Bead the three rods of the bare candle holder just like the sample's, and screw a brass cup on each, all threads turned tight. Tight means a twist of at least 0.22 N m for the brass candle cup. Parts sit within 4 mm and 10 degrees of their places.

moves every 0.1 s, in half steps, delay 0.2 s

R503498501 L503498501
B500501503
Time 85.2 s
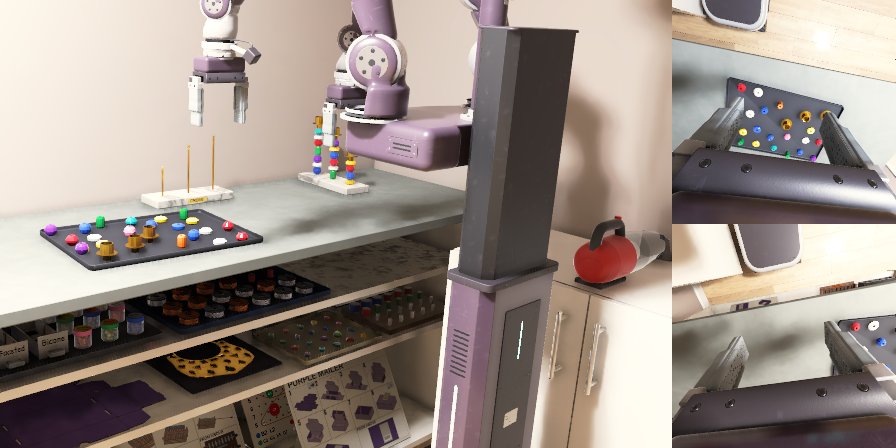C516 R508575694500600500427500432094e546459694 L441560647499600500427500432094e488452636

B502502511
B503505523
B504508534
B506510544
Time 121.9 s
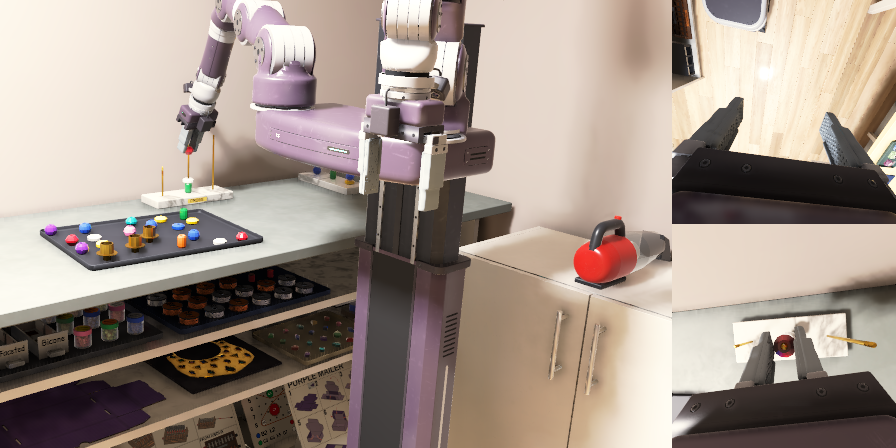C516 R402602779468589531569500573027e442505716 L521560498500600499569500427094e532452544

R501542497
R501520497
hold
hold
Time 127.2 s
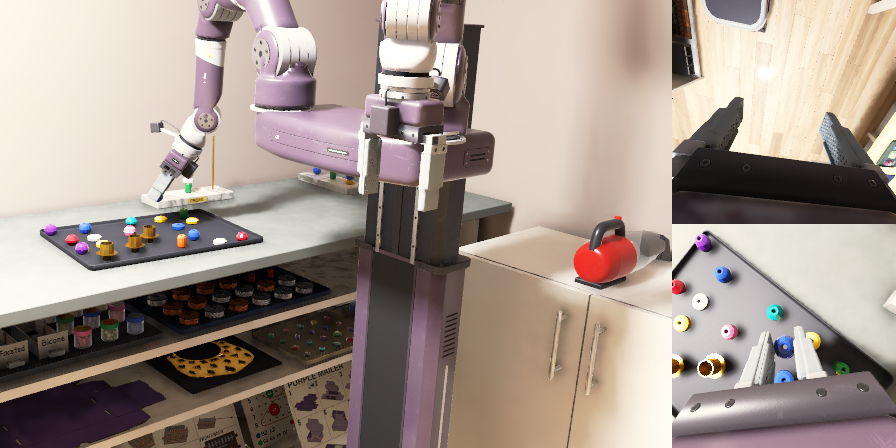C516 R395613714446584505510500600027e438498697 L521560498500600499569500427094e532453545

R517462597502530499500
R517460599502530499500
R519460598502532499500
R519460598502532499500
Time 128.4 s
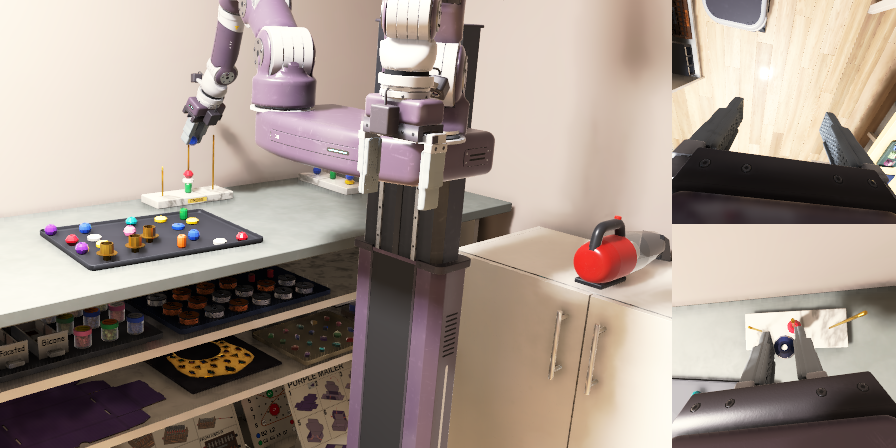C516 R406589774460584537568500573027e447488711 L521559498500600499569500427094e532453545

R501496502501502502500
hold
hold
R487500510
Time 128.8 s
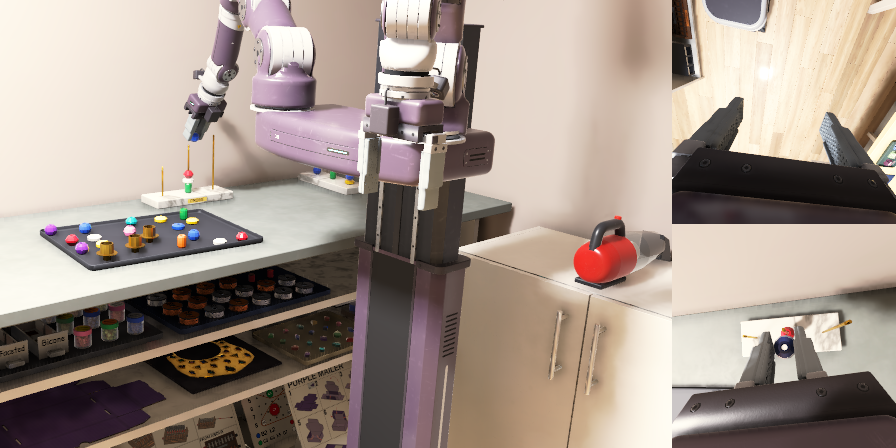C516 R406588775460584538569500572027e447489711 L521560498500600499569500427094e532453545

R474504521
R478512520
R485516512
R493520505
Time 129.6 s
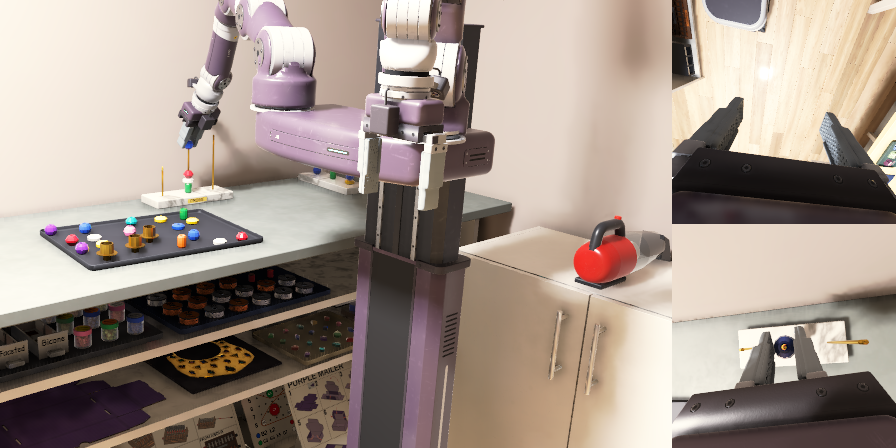C516 R402598779461584537569500572027e444499714 L521560498500600499569500427094e532453545

R500548500
R501524497
R501506497
hold
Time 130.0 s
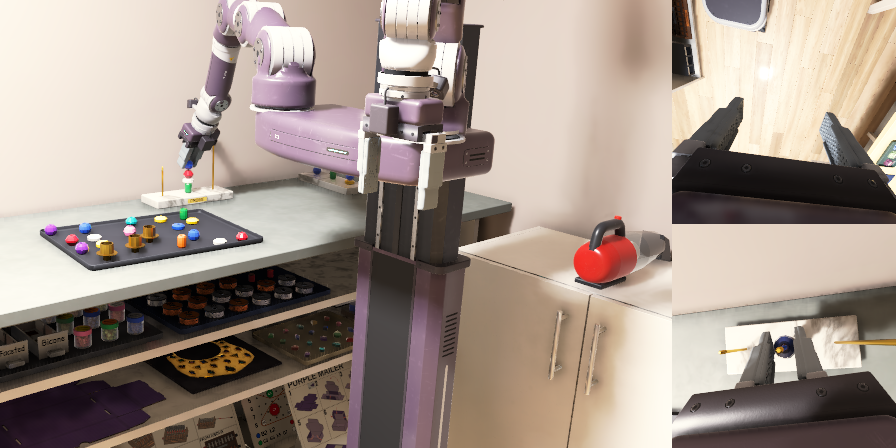C516 R402609779460584538569500572027e443508716 L521559498500600499569499427094e532453545

hold
R501498497500500500515
hold
hold
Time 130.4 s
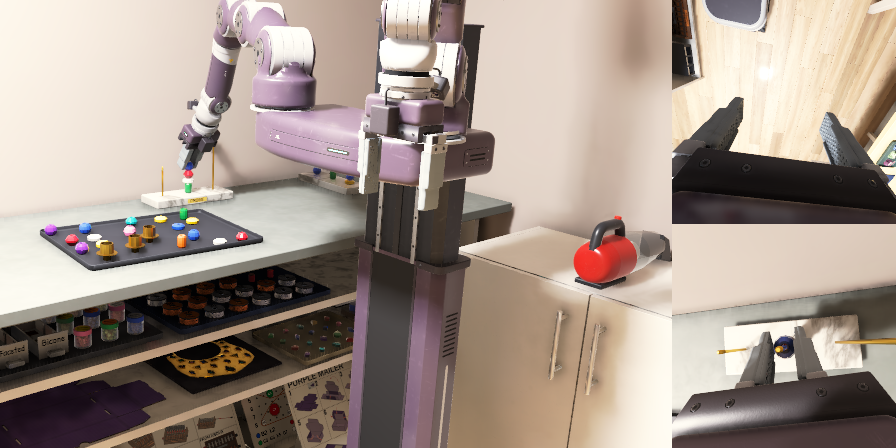C516 R402609779460584538569500572027e443508716 L521560498500600499569499427094e532453545

hold
hold
hold
R500498500
hold
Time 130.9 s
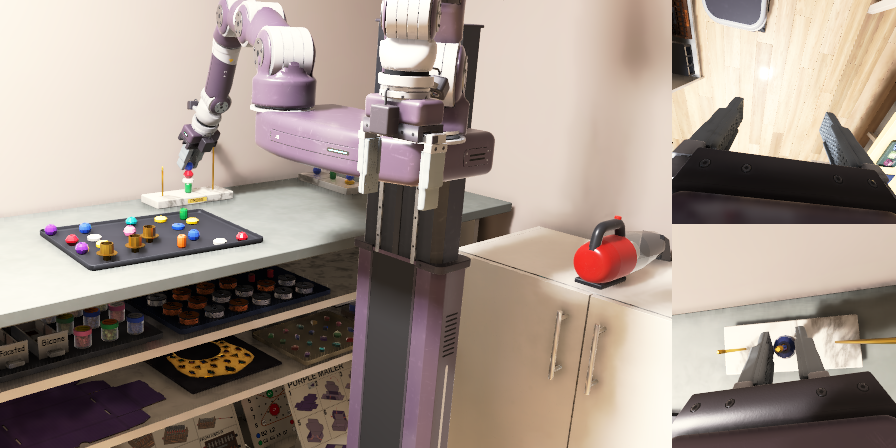C516 R402609779460584538569500572042e443508716 L521559498500600499569499427094e532453545

R503494497
R515480483
R528464467500498500500
R534456444500492500500
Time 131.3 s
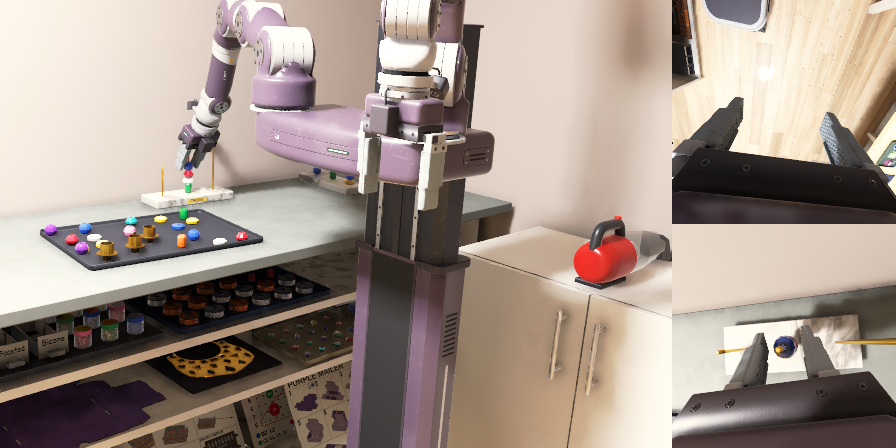C516 R402608779460584538569500572042e444506716 L521559498500600499569499427094e532453545

R529464422499486498500
R509492408499486498500e501462470
R486524400497486499500e486494469 Le500496500
R474542401497486499500
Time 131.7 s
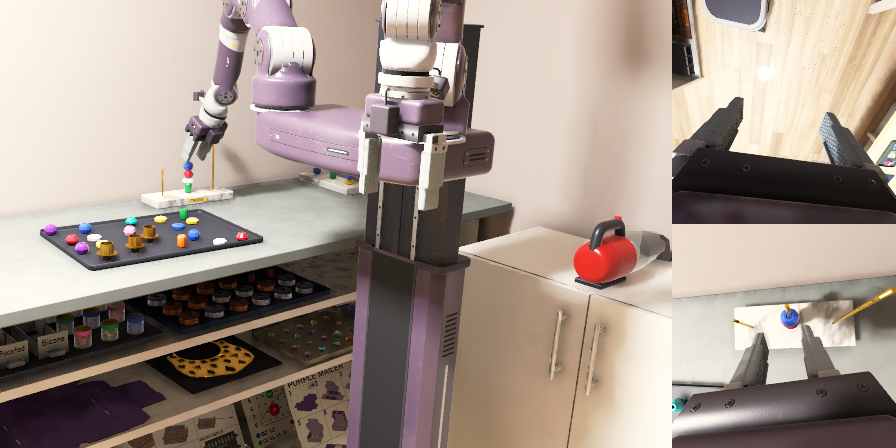C516 R408601766458583536564499577042e447495709 L522560498500600499569499427094e532453545

R469544400498486501500
R471542400500486500500
R474540403500488500500
R474542403498488501500
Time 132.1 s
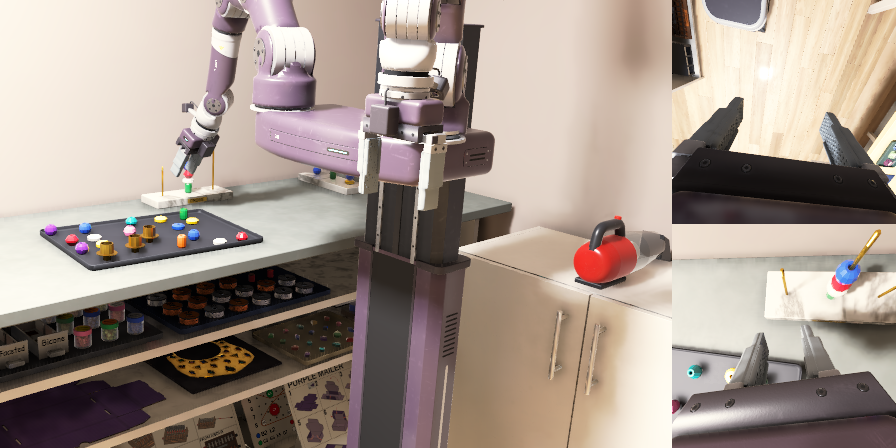C516 R402610745455584531556500583042e442499700 L521560498500600499569499427094e532452544

R474540407498488501500
R479532425500490500500
R485524446500492500500
R493512471
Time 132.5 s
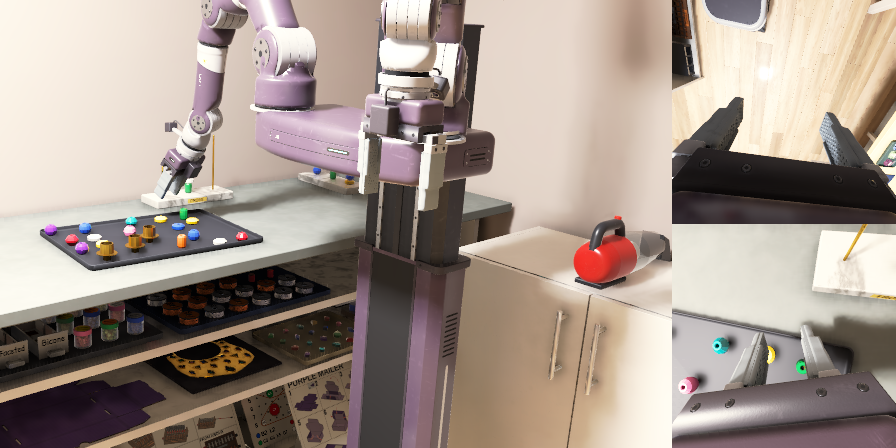C516 R396619724453584527549499587042e436505692 L521560498500600499569499427094e532452544

hold
hold
R502498499
R501502497
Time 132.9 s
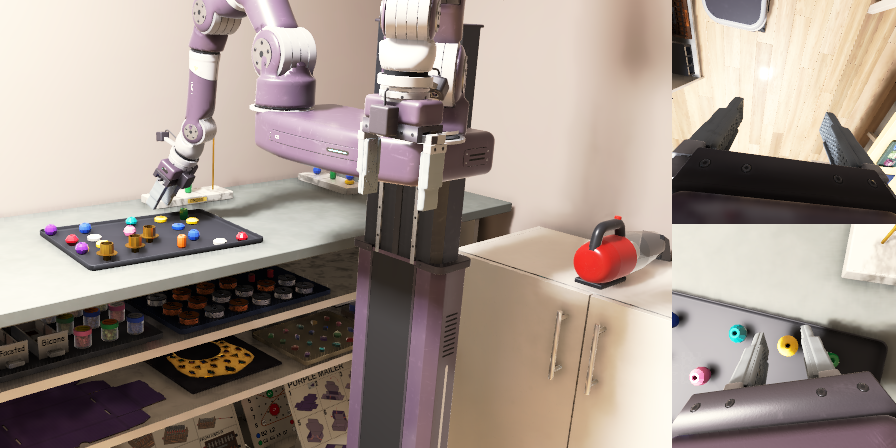C516 R395621719452584526547499588042e435506690 L521560498500600499569500427094e532452544

R499516498
R498532501
R500536500
R502532499
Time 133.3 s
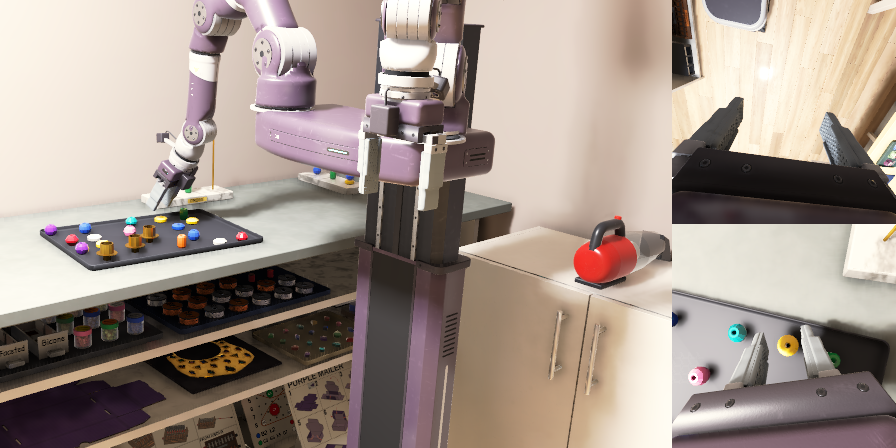C516 R395624719452584526547500588042e434510691 L521560498500600499569500427094e532452544

R502518499
hold
R502498499
R502498499500500500480
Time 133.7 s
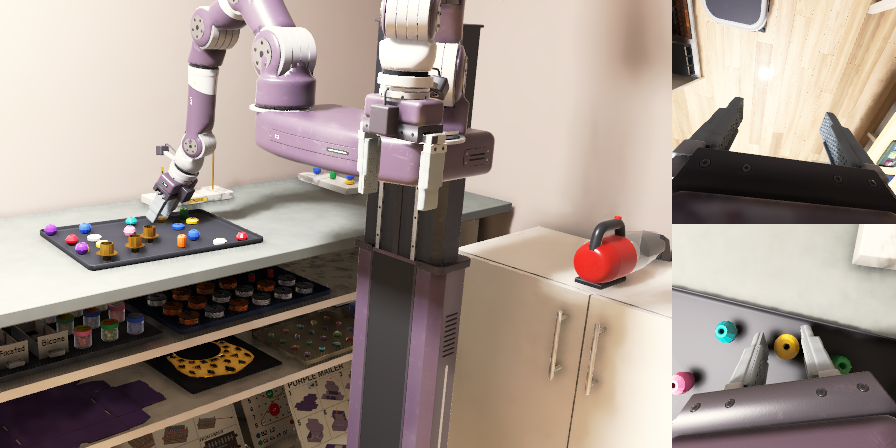C516 R394630719452584526547500588042e434515692 L521560498500600499569500427094e532452544

hold
hold
hold
R500494500
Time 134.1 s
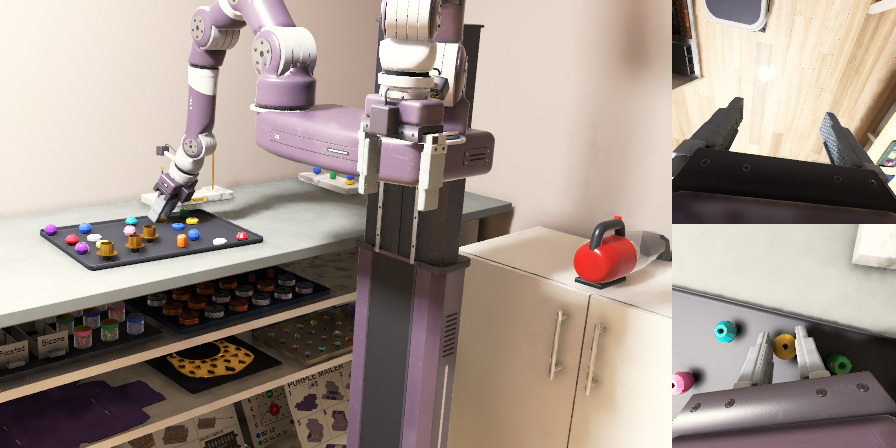C516 R395630719452584526547500588030e434515692 L521560498500600499569500427094e532452544

R500472500
R501446504500502500500
R507432529500506500500
R514428557498510501500
R517432581498514501500
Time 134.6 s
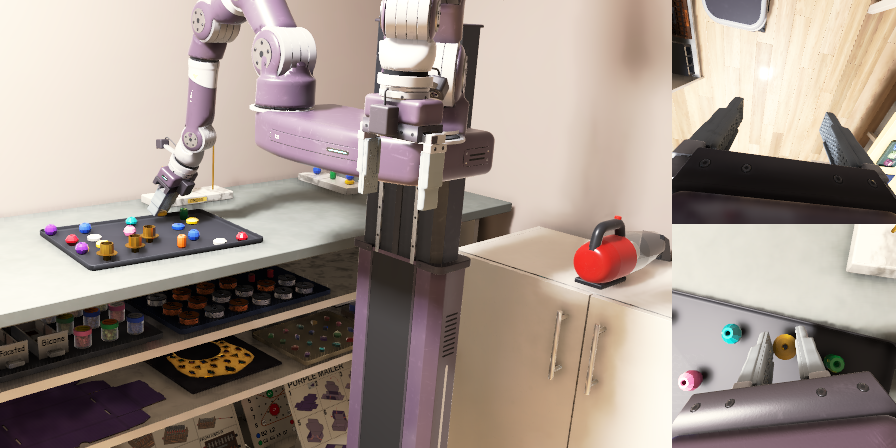C516 R395622720452584526548500588030e436506691 L521560498500600499569499427094e532452544

R520442593500514500500
R521446597502514499500
R521448597502514499500
R520448595500512500500
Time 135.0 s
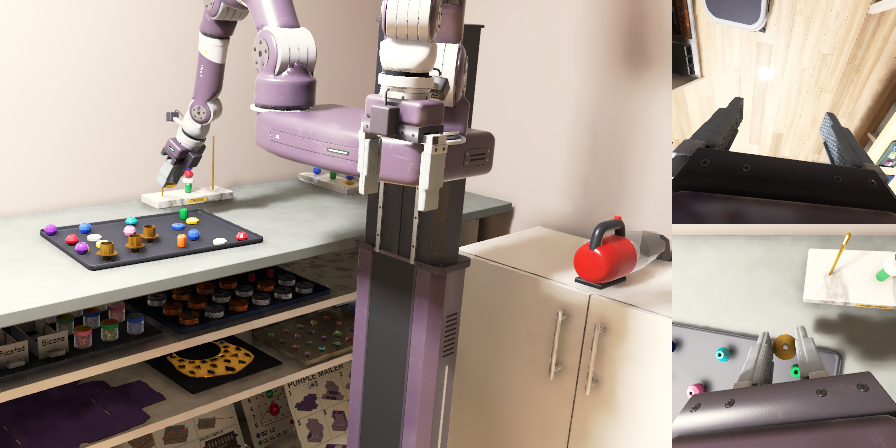C516 R399608738454584530556501583030e441496698 L521560498500600499569500427094e532452544

R520446595500512500500
R521444597502514499500
R518446594502512499500
R514454578502510499500
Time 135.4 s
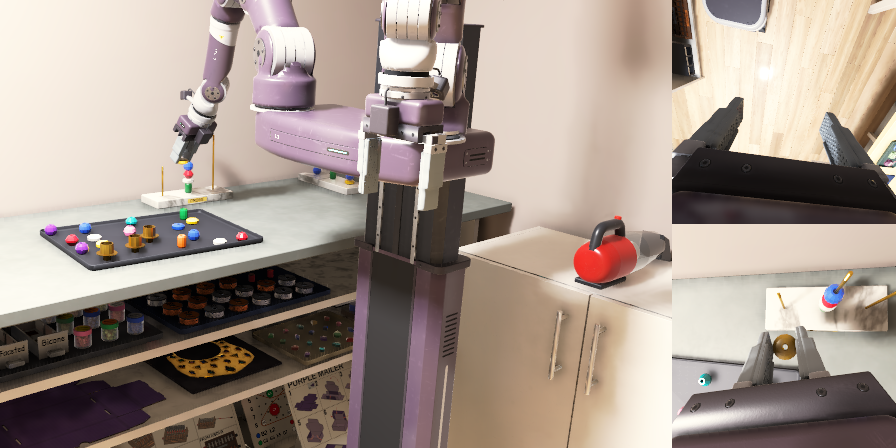C516 R403597759458584534564501577030e445490707 L521560498500600499569500427094e532452544

R512466558503508501500
R506476532503506501500
hold
hold
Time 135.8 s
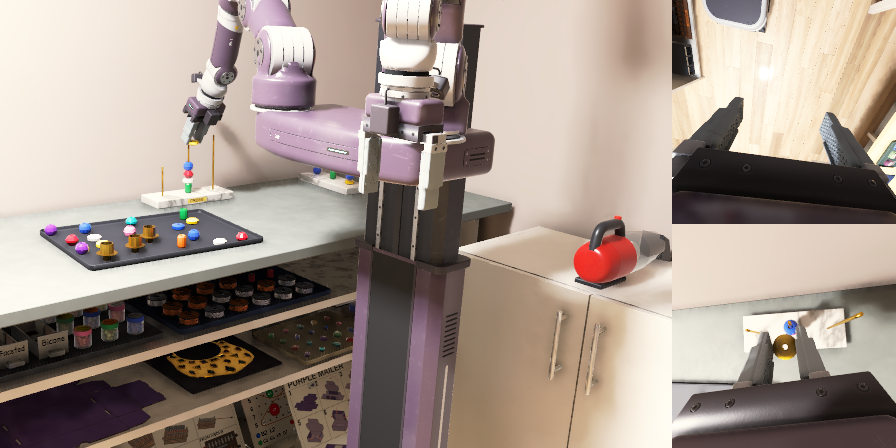C516 R406589775460584537569501573030e447488711 L521559498500600499569500427094e532452544

hold
hold
hold
R487500511
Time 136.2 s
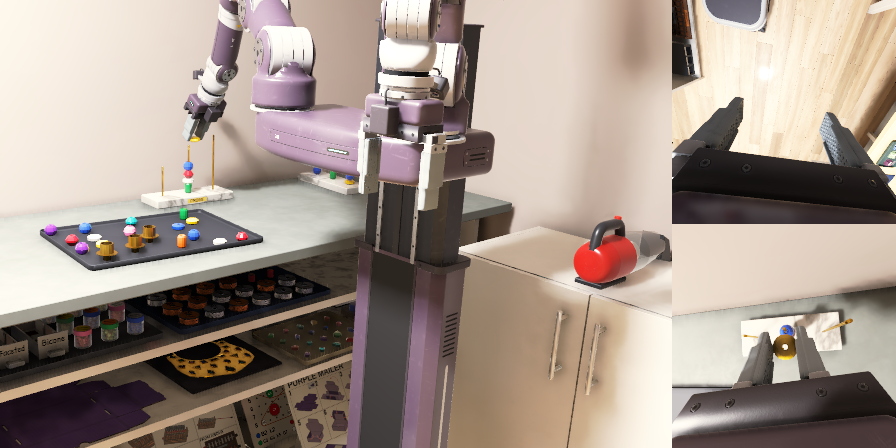C516 R406588775461584537569500572030e447488711 L521560498500600499569499427094e532452544

R476502522
R479508519
R485512512
R492514507
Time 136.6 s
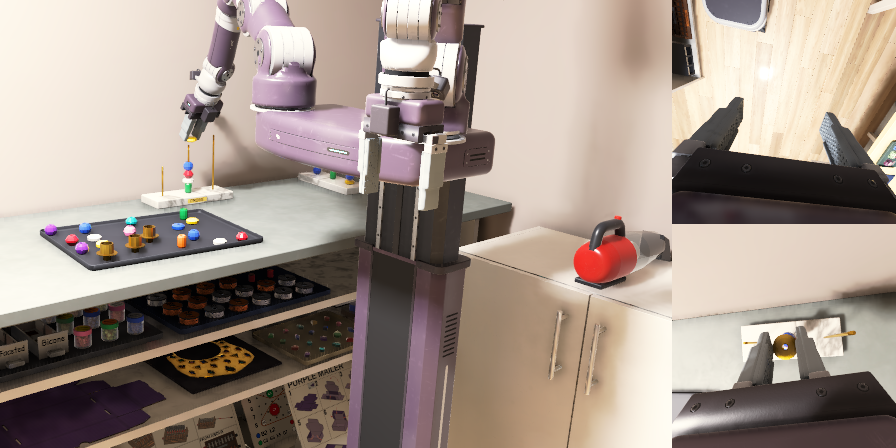C516 R403590778461584537569500572030e445492712 L521559498500600499569500427094e532452544

R498518501
R501530497
R502548499
R500546500
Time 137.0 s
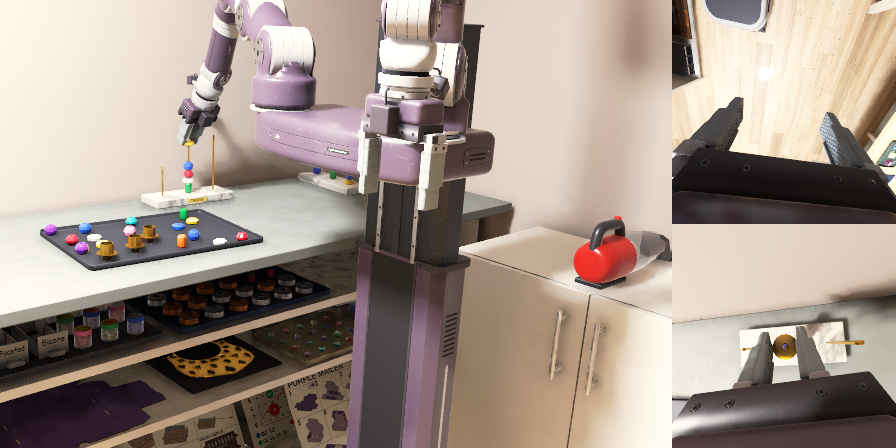C516 R402595779461584537569500572030e444497714 L521560498500600499569500427094e532452544

R500536500
R502518499
R502502499
hold
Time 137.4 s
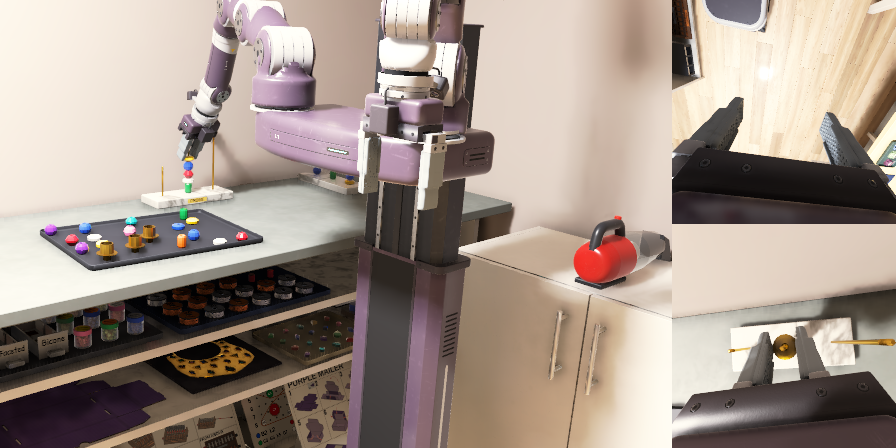C516 R402603779461584537569500572030e443503716 L521559498500600499569499427094e532452544

R499498498
hold
hold
R501498497500500500512
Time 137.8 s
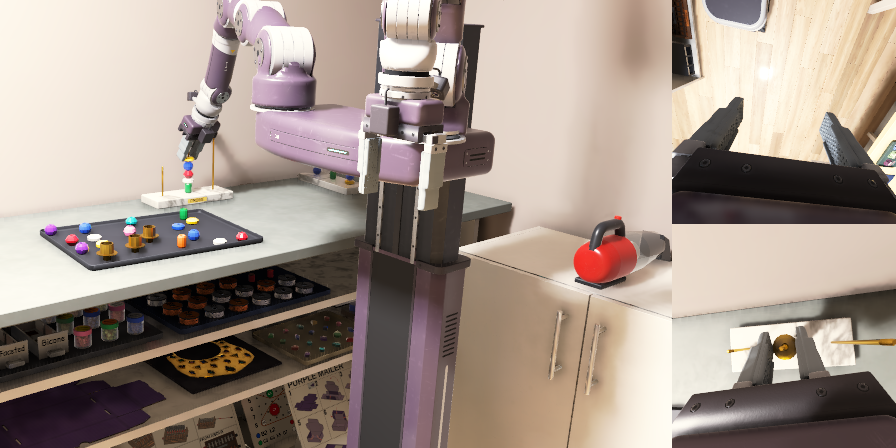C516 R402603779461584537569500572030e443503715 L521560498500600499569500427094e532452544

hold
hold
hold
R503494497
R514480486500498500500
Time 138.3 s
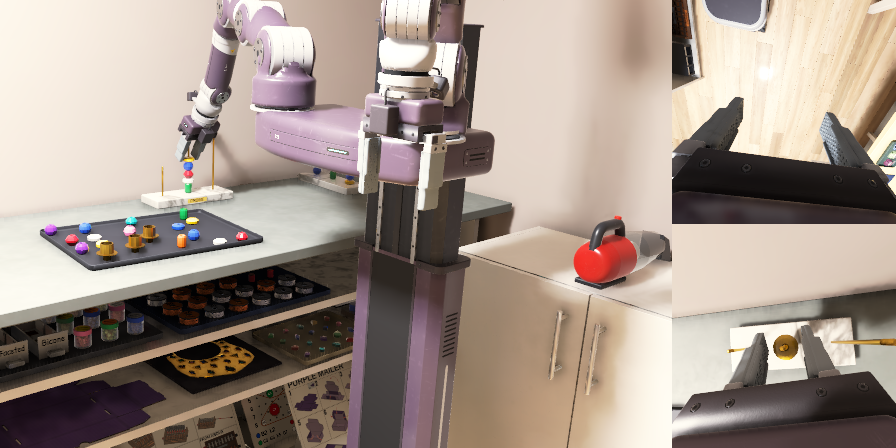C516 R402603779461584537569500572042e443503715 L521559498500600499569499427094e532452544

R526464468500494500500
R533454442500486500500
R529456420500478500500
R505480403498474501500
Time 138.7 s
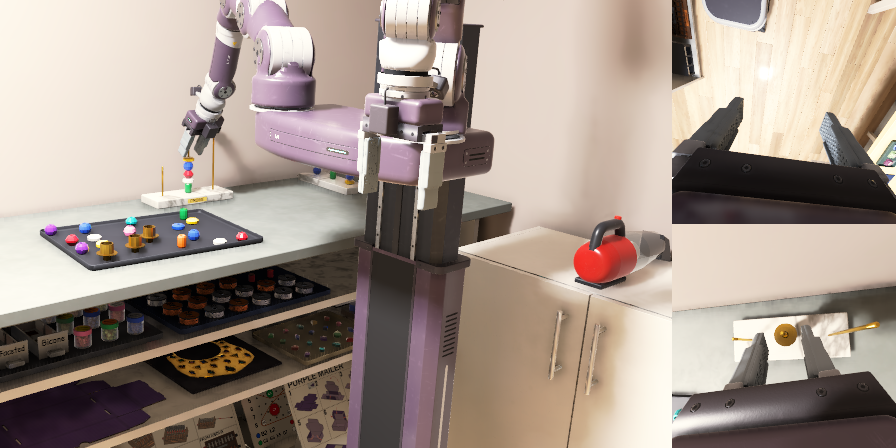C516 R406597773459584536565500576042e447494713 L521559498500600499569499427094e532452544

R480508394498474501500
R466522393497476499500e474494472
R462524392497476499500e469496476
R463524394500474500500
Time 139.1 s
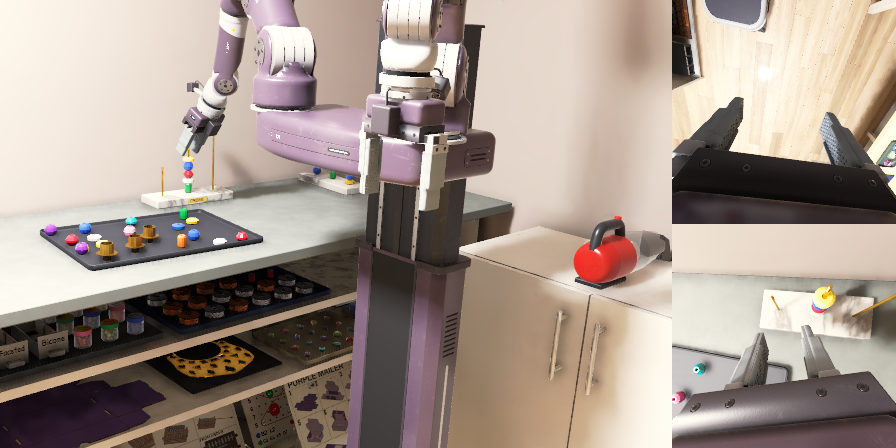C516 R404596752453584528550500586042e446487706 L521560498500600499569499427094e532452544

R465524394500474500500
R466524391498476501500
R466524391498476501497
R465524395498476501500
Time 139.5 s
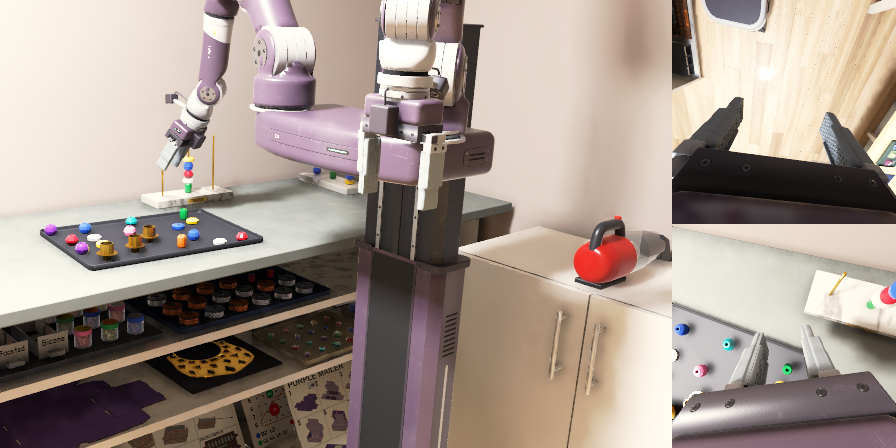C516 R395602729449584519534499594042e438488699 L521560498500600499569499427094e532452544

R464522398498476501500
R465524395498476501500
R465524394498476501500
R467522395498476501500
